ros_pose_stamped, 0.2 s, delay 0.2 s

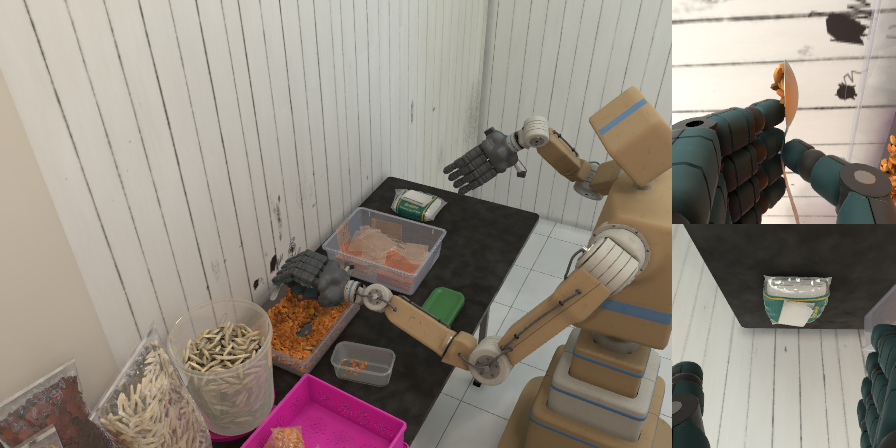R 576 -304 966, 77 0 -64, 0 100 0, 156, tips 0 -96 181, 43 93 184, 14 93 184, -14 93 184, -43 93 184. L 826 394 923, 99 17 4, 3 3 -100, 0, tips 0 11 178, 43 -10 183, 14 -10 183, -14 -10 183, -43 -10 183. Camera -29 1410 2031, 45 -68 -58, -85 -52 -6
right_pose: {position: {x: 0.5761, y: -0.3043, z: 0.9658}, orientation: {x: 0.000, y: 0.906, z: 0.000, w: 0.423}}
right_gripper: {position: 0.1564}
right_thumb: {thumb_x: 0.0000, thumb_y: -0.0958, thumb_z: 0.1806}
right_index: {index_x: 0.0427, index_y: 0.0929, index_z: 0.1837}
right_middle: {middle_x: 0.0142, middle_y: 0.0929, middle_z: 0.1837}
right_ring: {ring_x: -0.0142, ring_y: 0.0929, ring_z: 0.1837}
right_little: {little_x: -0.0427, little_y: 0.0929, little_z: 0.1837}
left_pose: {position: {x: 0.8264, y: 0.3936, z: 0.9227}, orientation: {x: -0.523, y: 0.455, z: -0.458, w: 0.557}}
left_gripper: {position: 0.0000}
left_thumb: {thumb_x: 0.0000, thumb_y: 0.0110, thumb_z: 0.1780}
left_index: {index_x: 0.0427, index_y: -0.0098, index_z: 0.1829}
left_middle: {middle_x: 0.0142, middle_y: -0.0098, middle_z: 0.1829}
left_ring: {ring_x: -0.0142, ring_y: -0.0099, ring_z: 0.1829}
left_little: {little_x: -0.0427, little_y: -0.0097, little_z: 0.1829}

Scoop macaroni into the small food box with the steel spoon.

right_pose: {position: {x: 0.5762, y: -0.3043, z: 0.9657}, orientation: {x: 0.000, y: 0.906, z: -0.001, w: 0.423}}
left_pose: {position: {x: 0.8160, y: 0.4028, z: 0.9225}, orientation: {x: -0.521, y: 0.458, z: -0.460, w: 0.555}}
left_thumb: {thumb_x: 0.0000, thumb_y: -0.0090, thumb_z: 0.1677}
left_index: {index_x: 0.0427, index_y: -0.0016, index_z: 0.1790}
left_middle: {middle_x: 0.0142, middle_y: -0.0001, middle_z: 0.1793}
left_ring: {ring_x: -0.0142, ring_y: -0.0002, ring_z: 0.1793}
left_little: {little_x: -0.0427, little_y: -0.0003, little_z: 0.1790}
